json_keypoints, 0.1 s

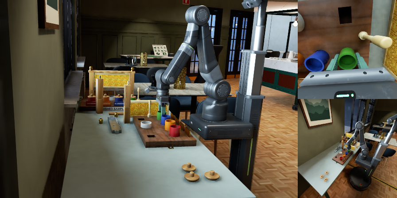R 383 -2 51, 0 0 -100, -3 -100 0, 52. Base. Camera 819 1559 503, -22 -95 -22, -98 21 4
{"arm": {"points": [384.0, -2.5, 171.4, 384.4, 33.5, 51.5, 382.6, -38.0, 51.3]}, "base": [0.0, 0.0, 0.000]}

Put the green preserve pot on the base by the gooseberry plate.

{"arm": {"points": [383.9, -2.2, 170.9, 384.3, 40.3, 51.0, 382.2, -44.2, 50.8]}, "base": [-0.1, -0.2, 0.000]}
